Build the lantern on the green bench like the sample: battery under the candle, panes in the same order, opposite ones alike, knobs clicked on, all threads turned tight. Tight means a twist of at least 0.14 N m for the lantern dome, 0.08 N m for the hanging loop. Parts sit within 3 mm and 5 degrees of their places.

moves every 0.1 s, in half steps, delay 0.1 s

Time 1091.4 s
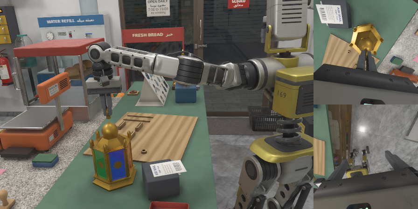C520 R653548609500600500596500527110e710511568 L452585465500600501400500498006e520544447

hold
L500500500500500500500
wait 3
L500502500
L499506499
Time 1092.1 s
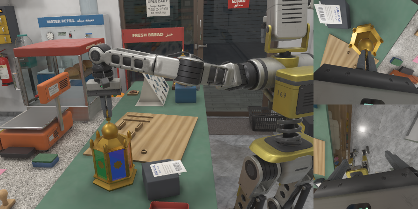C520 R653548609500600500596500527110e710511568 L452586465500600500400500498006e521544446

L500508497
L501508499
L500508500
L500508500
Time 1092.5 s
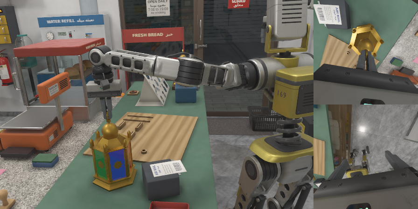C520 R653548609500600500596500527110e710511568 L452587464500600500400500498006e521545446

L500506500
hold
L499500499
hold
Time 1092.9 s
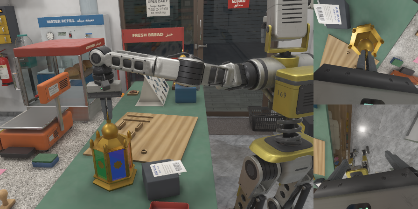C520 R653548609500600500596500527110e710511568 L452588465500600500400500498006e521545446

hold
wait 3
L499502499
L500502500500508500500
L500502500500544500500
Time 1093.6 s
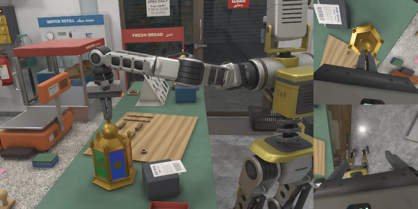C520 R653548609500600500596500527110e710511568 L452588465500600500400500499006e521545446

L499502499500584500500
L499502499500604500500
L500502497500608500500e496512498
L501502499500608500500
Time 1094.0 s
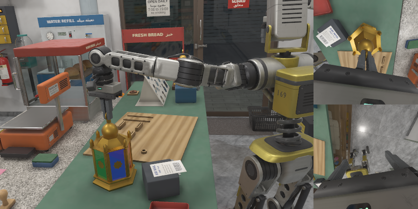C520 R653548609500600500596500527110e710511568 L452588465500600500418500557006e520545446

L501502499500608500500
L500502497500608500500
L500502497500608500500e500514497
L500502497500608500500e500498500
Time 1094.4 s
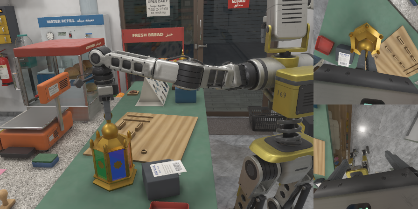C520 R653548609500600500596500527110e710511568 L452588465500600500485500599006e520547446

L500504497500608500500
L500504497500608500500
L500504497500608500500
L500504497500608500500
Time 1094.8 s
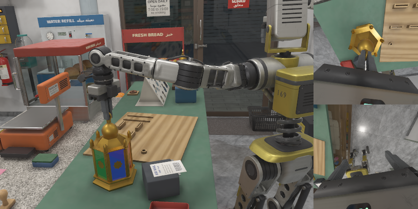C520 R653548609500600500596500527110e710511568 L452588465500600500554500584006e520547446

L500504497500608500500
L500504497500608500500
L500504497500600500534e503494500
L500504497500564500500
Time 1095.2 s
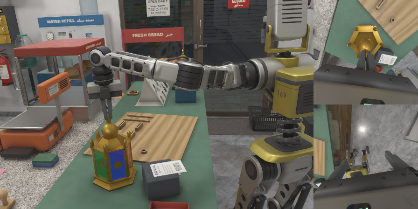C520 R653548609500600500596500527110e710511568 L452588465500600500600500510006e520548446

hold
hold
L500498500500492500500
L500498500500456500500
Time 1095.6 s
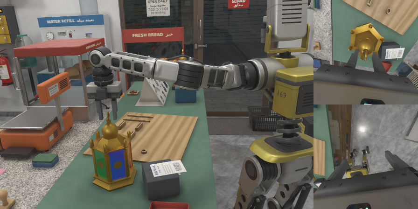C520 R653548609500600500596500527110e710511568 L452588464500600500600500491040e520547446

L500498500500418500500
L500500500500400500500
L500500500500396500500
L500500500500394500500
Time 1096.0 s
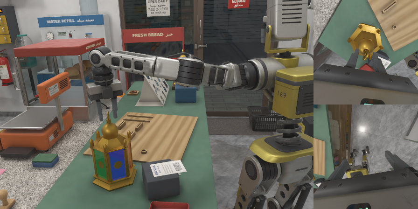C520 R653548609500600500596500527110e710511568 L452588464500600500587500550040e521545446

L500498500500396500500e503494500
L500498500500396500500
L500500500500396500500
L500500500500396500500
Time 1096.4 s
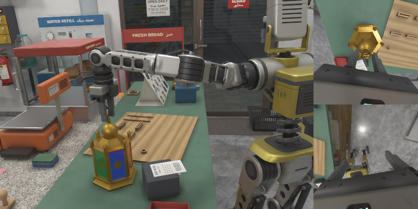C520 R653548609500600500596500527110e710511568 L452588464500600500526500597040e521543446

L500498500500396500500
L500498500500396500500e500492503
L500498500500396500500
L500500500500396500500
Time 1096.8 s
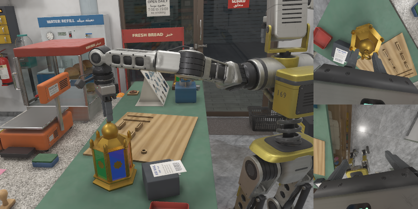C520 R653548609500600500596500527110e710511568 L452587464500600500450500587040e522540447

L500500500500396500500
L500498500500396500500
L500498500500402500500e500488506
L500500500500438500500
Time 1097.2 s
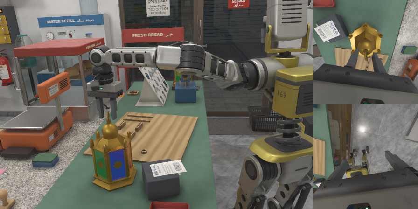C520 R653548609500600500596500527110e710511568 L452587464500600500404500527040e522536449

L500500500
hold
L500500500500500500460
hold
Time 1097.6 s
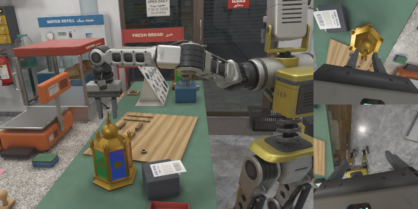C520 R653548609500600500596500527110e710511568 L452587464500600500400500509038e523535449

hold
hold
L500500500500508500500
L500500500500544500500
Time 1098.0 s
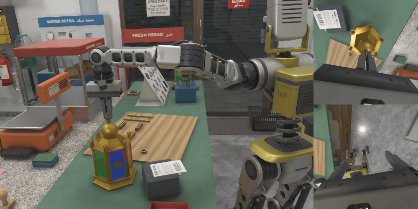C520 R653548609500600500596500527110e710511568 L452587464500600500400500509005e523535449

L500500500500582500500
L500500500500600500500
L500500500500604500500
L501500501500604500500e496520493
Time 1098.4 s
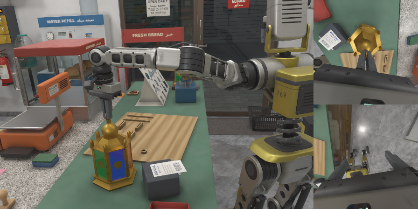C520 R653548609500600500596500527110e710511568 L452587464500600500418500557005e522537448

L503500500500604500500
L501500499500604500500
L501502499499604499500
L501502499499604499500
